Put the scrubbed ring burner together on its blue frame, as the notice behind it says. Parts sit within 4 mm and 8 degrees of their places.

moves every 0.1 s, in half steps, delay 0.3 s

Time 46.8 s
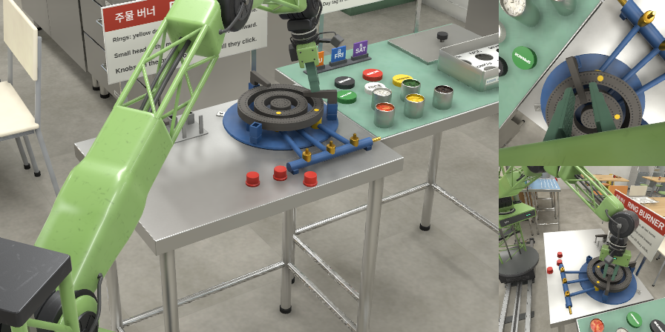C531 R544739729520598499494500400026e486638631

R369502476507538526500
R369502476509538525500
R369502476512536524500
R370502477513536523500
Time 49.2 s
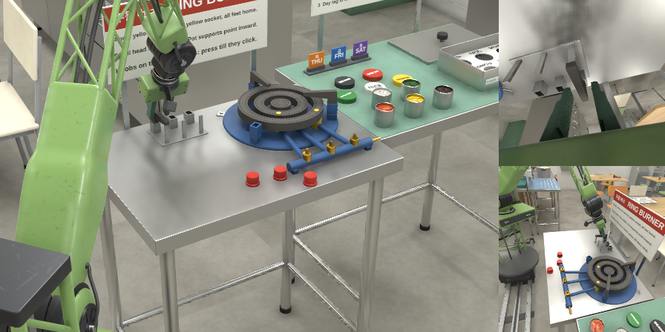C531 R446750712478591536414500449032e446603617

R500500500
hold
hold
R500496500
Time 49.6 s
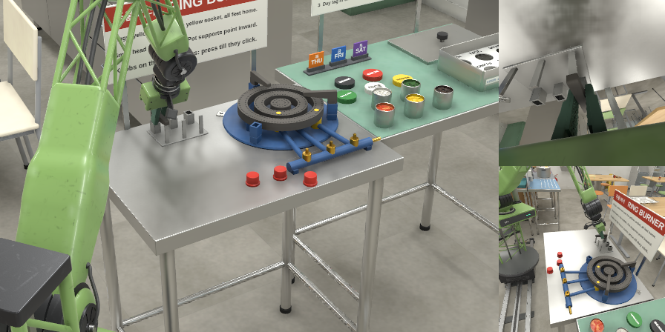C531 R446754712478591536414499449012e447605619

R500476500
R502450501500498500500
R511422499500488500500
R525412497500474500500
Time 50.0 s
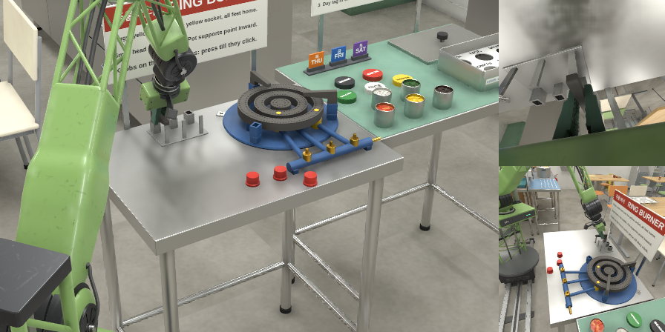C531 R446754712478591536414499449011e447605619

R551426494502448501500
R575450492502424501500
R593478492500410500500
R598496488500402500500
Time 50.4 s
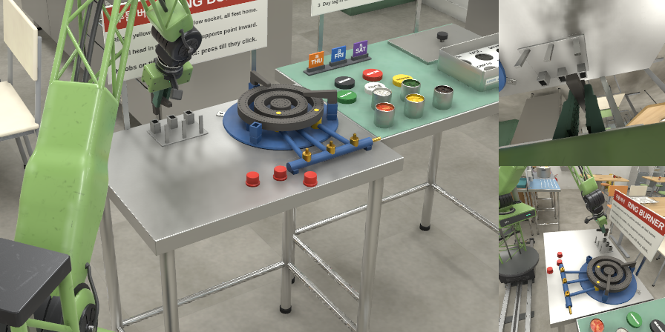C531 R448739712475591533420499441011e448598612

R605510489502398501500
R611516488502396501500
R611518485500396500500
R608518488500400500500
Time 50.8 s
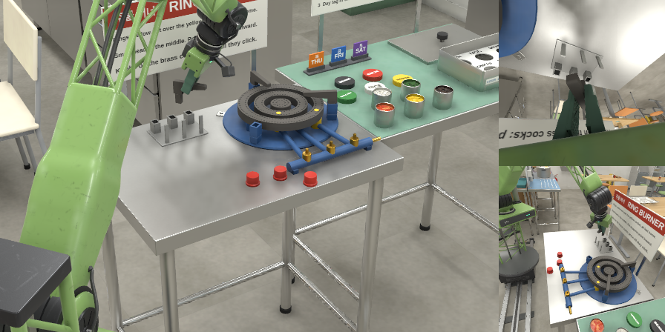C531 R467732710460591512472500404011e463605615

R604518490500406500500
R599518491500412500500
R580518492500428500500
R554520496500450500500
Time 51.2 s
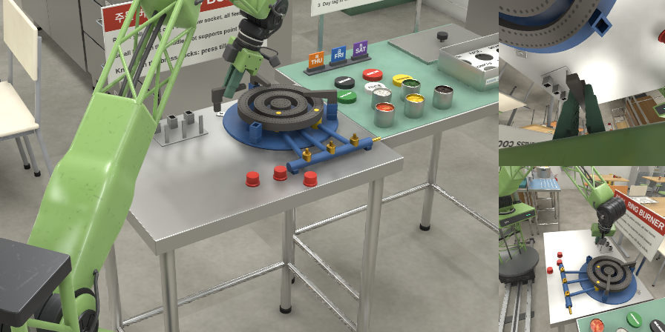C531 R490735707462591481547501412011e476622625

R530514498500472500500
R512508501
R502500501
hold
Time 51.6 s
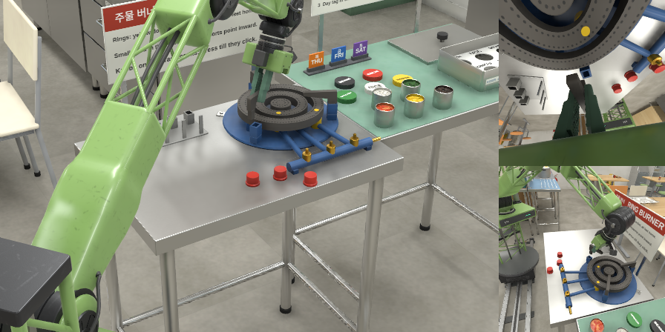C531 R508738705477591465585501447011e482634631

hold
hold
R500512500500500497500
R500522497
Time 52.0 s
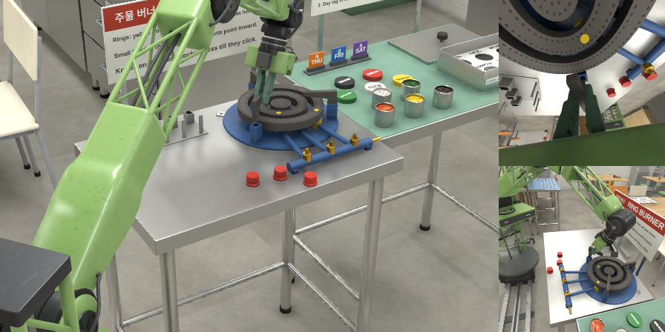C531 R510740705478591464587501451011e482635631

R500528497
R501528498
R499530502
R500526500
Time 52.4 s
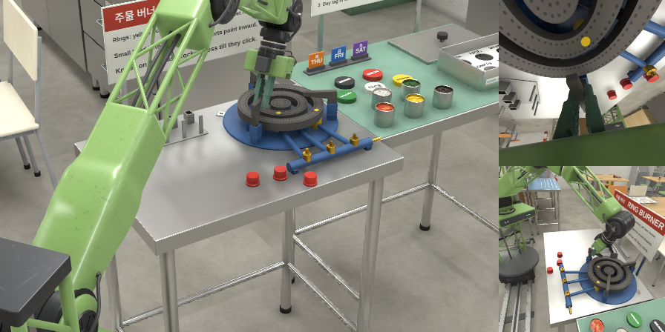C531 R510743705480591464587500451011e482636632

R500514500
hold
hold
R500502500501500498515
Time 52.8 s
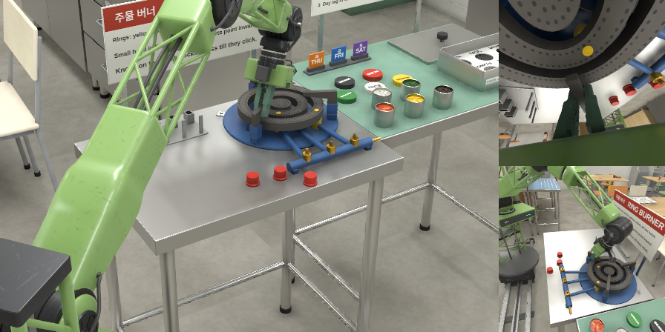C531 R510749705479591463587500451011e482638633

hold
hold
hold
R500500500
hold
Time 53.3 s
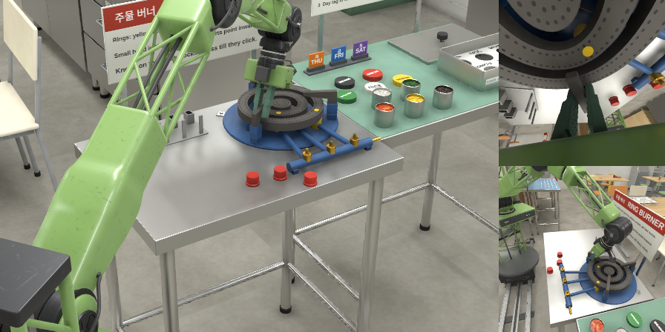C531 R509749705480591464587500451020e482638633

R500490500
R500470500
R499454489501500498500
R497448472505500497500
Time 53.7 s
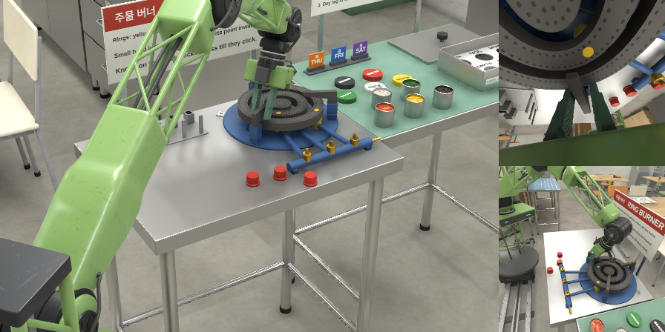C531 R510749705480591464587500451026e482638633

R495458448512500494507
R495484422516500492500
R493510405519500489509
R492526400521500489500
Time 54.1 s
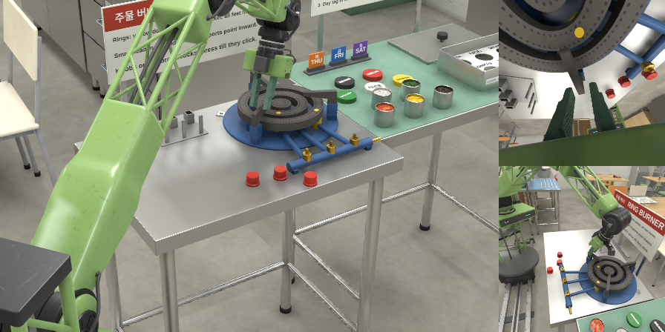C531 R509739701482593467587500451027e481631629

R492534400523500487505
R493540398523500487500
R491540404521500489503
R493538415519500489500
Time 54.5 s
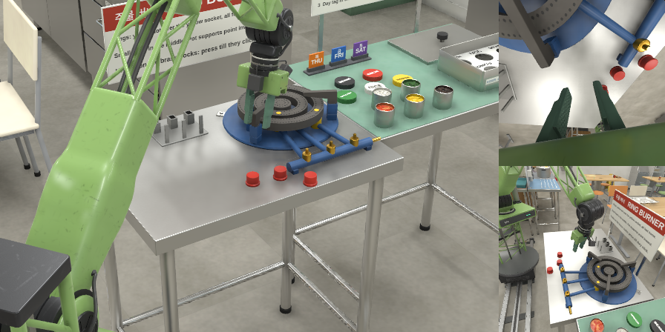C531 R508742680489598481587500451041e478609613

R495534435513500493500
R496526456509500495500
R498518476505500497500
hold
